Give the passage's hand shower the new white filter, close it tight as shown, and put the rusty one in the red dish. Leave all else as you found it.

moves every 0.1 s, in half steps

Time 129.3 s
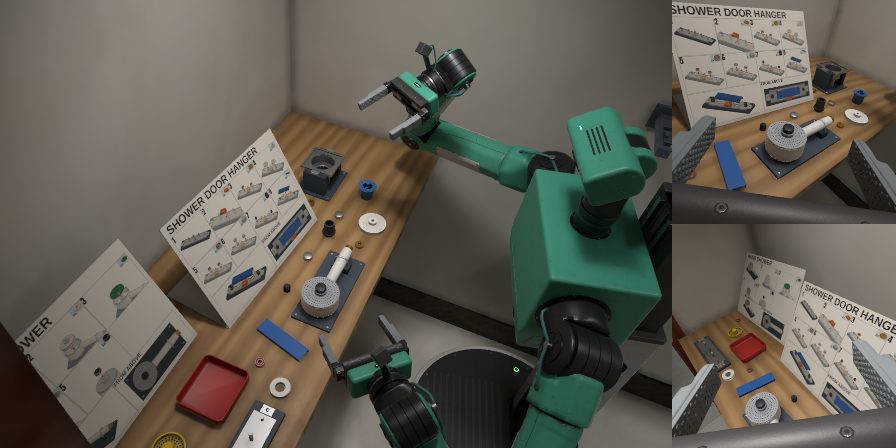C547 R529668486419532451448499585110e573728563 L518712384464524590593500537110e584773301

R502498502500500500496 L502498502500500500495
R497512492501502494500 L500502502498494498500
R489536479504506485493 L499510504495486493493
R481558464507510477500 L497518505490478487500
R478572457508512469494 L495524507488472485493
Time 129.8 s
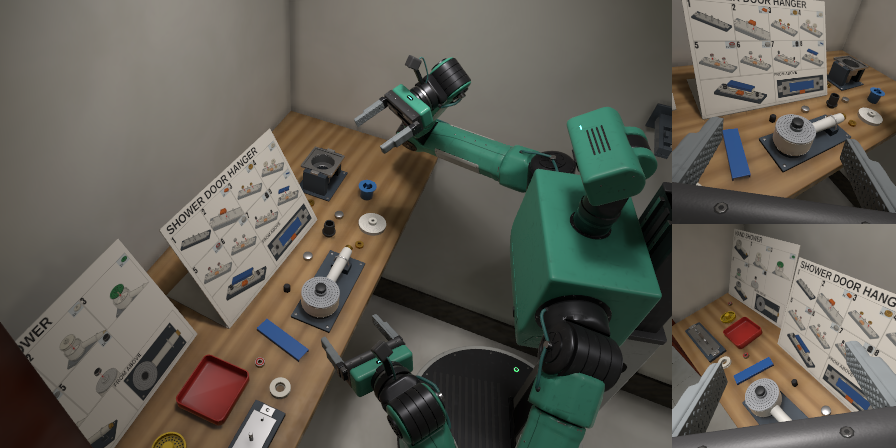C547 R526677480421544456453503588093e571727560 L517715385455531584587497548091e585770298

R475580453509514464500e477480479 L495526507486468484500
R475582451509514464493e482468484 L495528507486468484492
R475582453510514466500e484464486 L497526506488468484500
R475582453509514464494e481460482 L497526506487468482493e474466489
R475580453509514464500e479458479 L497526505485468482500
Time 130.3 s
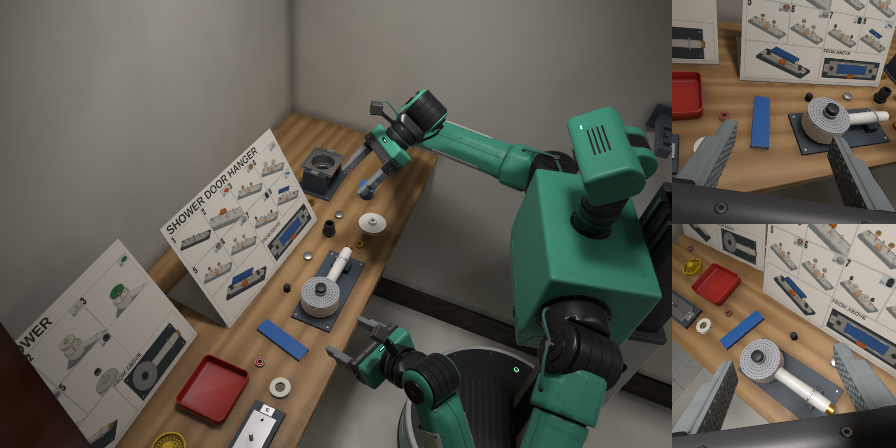C547 R519700467436571471467508594080e565719555 L515723386439548563568491573076e583760292

R475580453509514464493e473464467 L497528505486468484493
R477578453509514464500e470466460 L499526504486468484500
R479578452509514464494e468474454 L499526504485468482492
R479578452510514466500 L499526504485468482500
R479578452508514467493 L499526506487468482493
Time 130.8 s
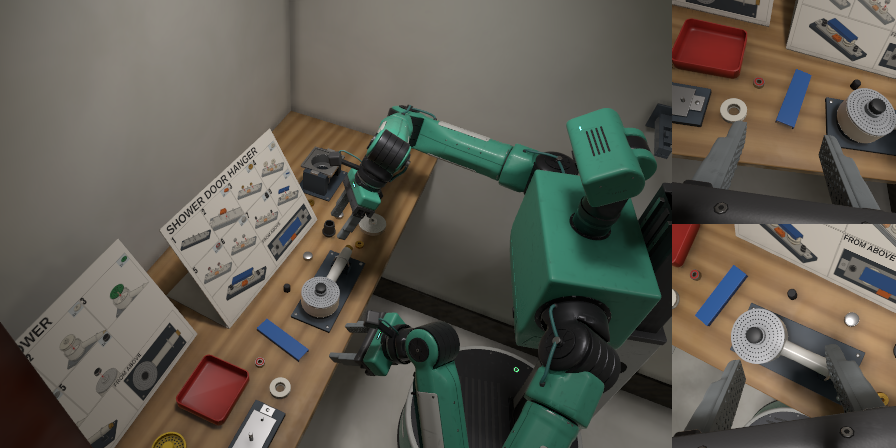C547 R512722454460591486483508598060e557712544 L513730387433565535542494591054e569753296

R480578454507514465500 L501526506488468484500
R480578454509514464494e477460449 L503526506486468484496e444474534
R480576454510514466500e477458447 L503522506488472484500e453458523
R482572458510514468496 L503514504490478487500e463458513
R487570461508512469500e477518433 L502510502493486491500e477474509
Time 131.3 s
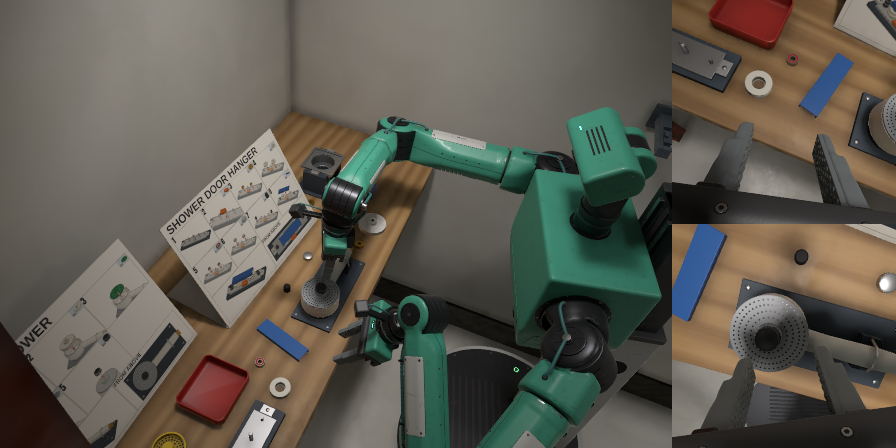C547 R506743441491600498498502600050e549710526 L513736388436576511517500599050e556746304

R488556469505510475500e485502448 L502504502
R494534483502508486500e492494469
R499512494501504496500e496496484
hold
R502496502
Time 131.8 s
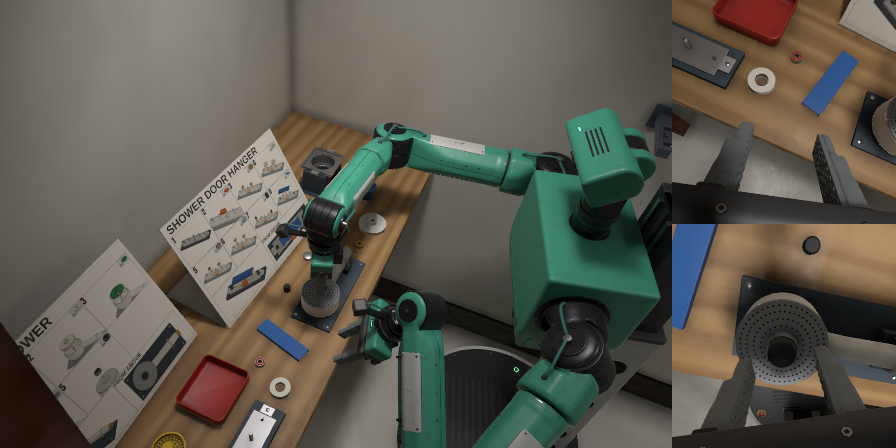C547 R504749438500600500503500600050e547709519 L513737388437577510516500599050e554745305

hold
hold
hold
R504496501 L504496501
hold
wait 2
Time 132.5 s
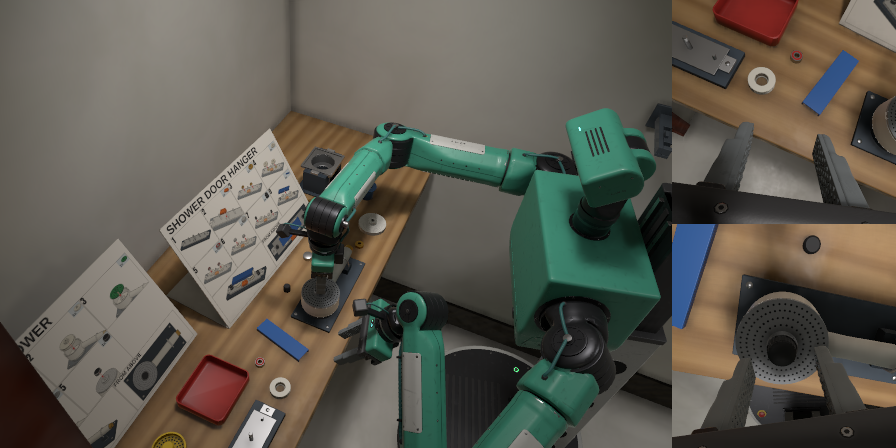C547 R504749438500600500502500600050e547709519 L513737388437577510516500599050e554745305

R502520502500500500490
R502538500
R502530500
R502510500500492500460
R502498502500454500500
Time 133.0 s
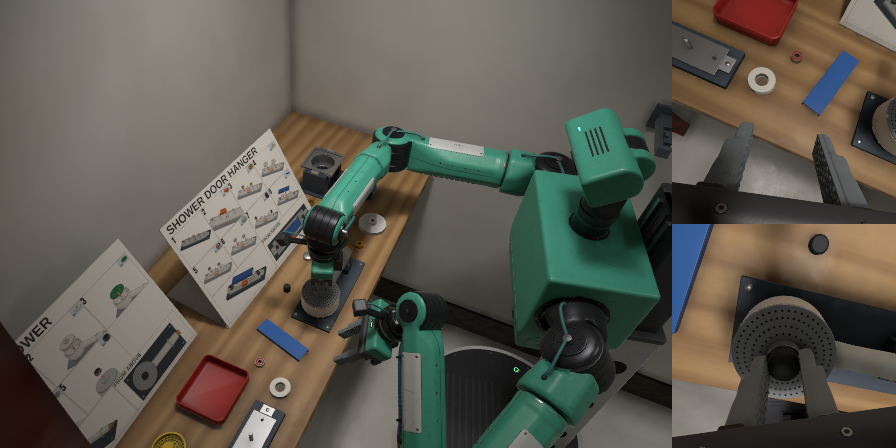C547 R504755437500600500496500600025e547712519 L513737388437577510516500599050e554745305

R503498504500414500500
R503498504502394500500
R503498504502390500500
R503498504502390500500
R503498504502390500500
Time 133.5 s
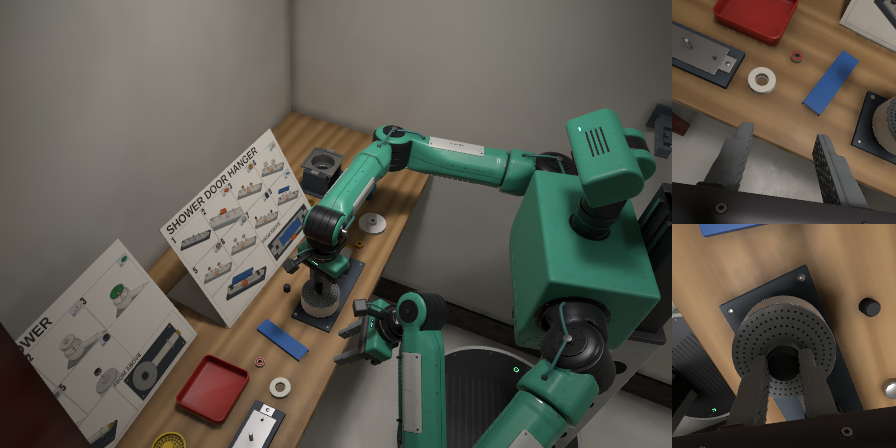C547 R504755437500600500415500553025e547711519 L513737388437577510516500599050e554745305

R503498504502390500500
R503498504502392500500
R503498504502392500500
R503498504502390500500
R503498504502390500500
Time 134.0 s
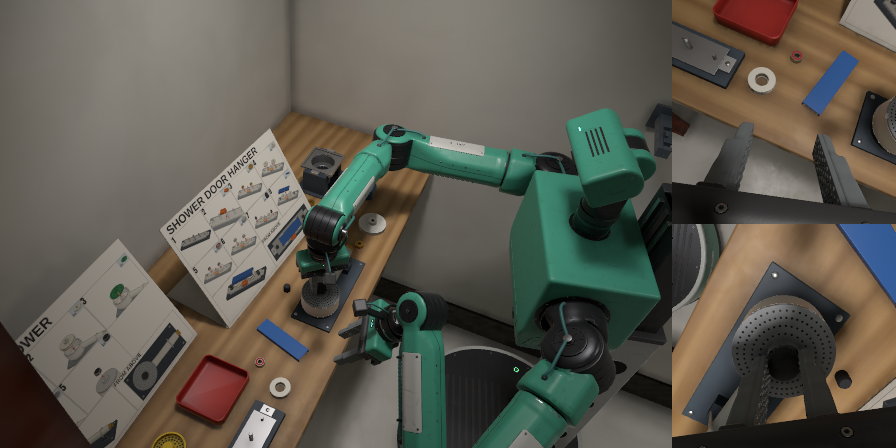C547 R504755437500600500410500456025e547711519 L513737388437577510516500599050e554745305

R501498504502390500500
R501498504502392500500
R501498504502392500500
R501498504502390500500
R501498504502390500500
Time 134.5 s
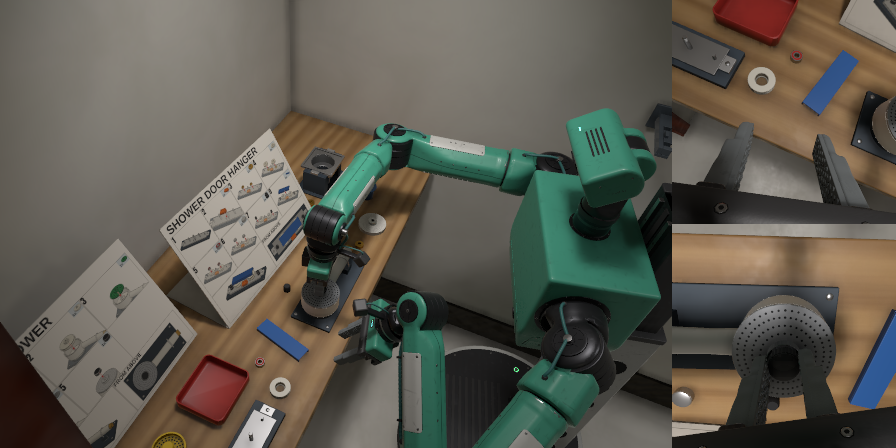C547 R504755437500600500490500401025e547710519 L513737388437577510516500599050e554745305

R501498504502392502500
R501498504502392502500
R501498504502390502500
R500498502502398502500
R500498502502436502500
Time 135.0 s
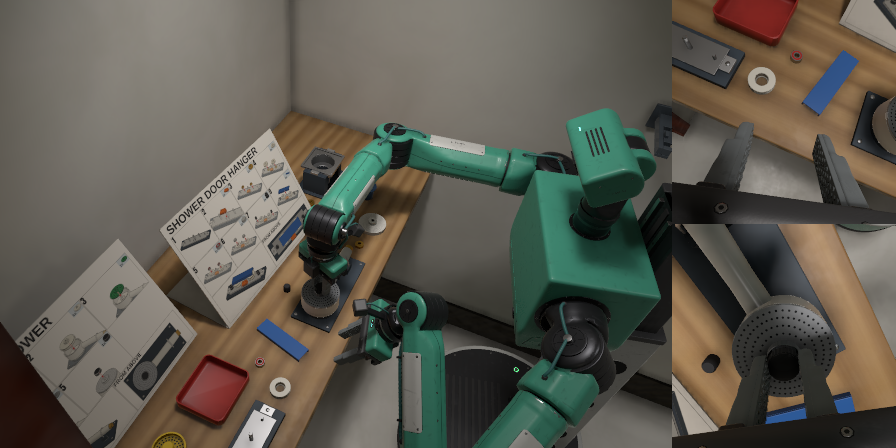C547 R504755437500600499575499434025e547710520 L513737388437577510516500599050e554745305

hold
hold
hold
R500498502500546502512
R500498502500592502500
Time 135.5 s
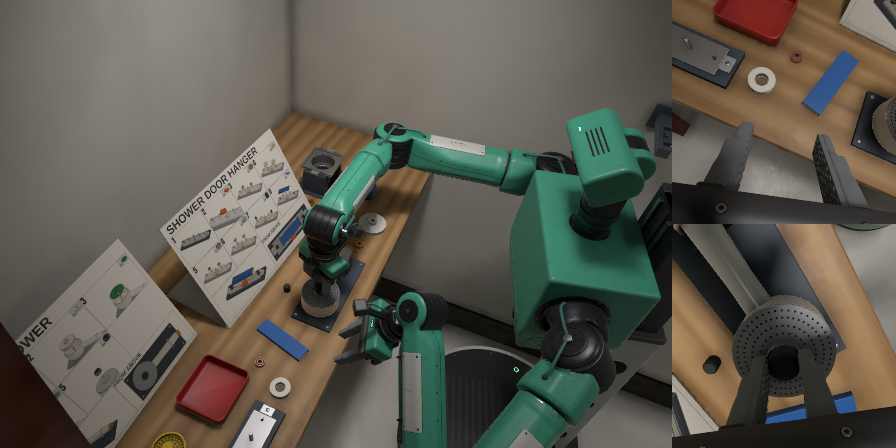C547 R504755437500600500562500422035e547710519 L513737388437577510516500599050e554745305

R500498502500612502500
R502498502500612500500
R504498501500612500500
R504498501498612500500
R502498502498612502500
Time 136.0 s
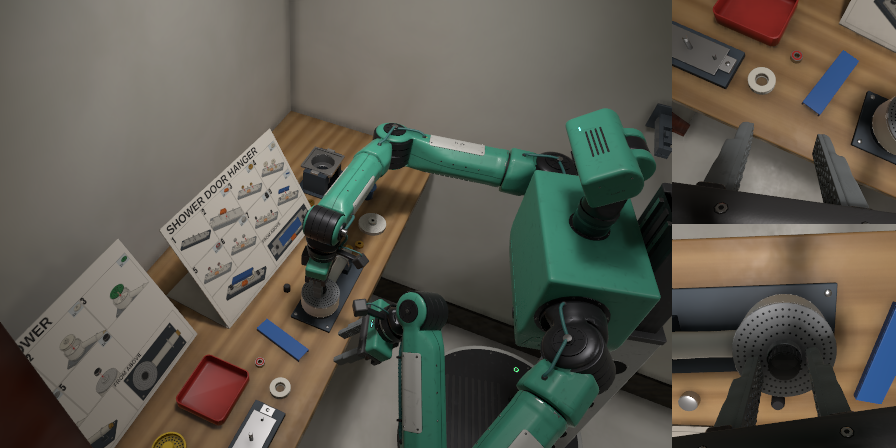C547 R504755437500600500464500407037e547710519 L513737388437577510516500599050e554745305

R502498502500612502500
R502498502500612500500e497510494
R502498502498612500500 L502498502
R502498502498612500500
R504498501498612500500
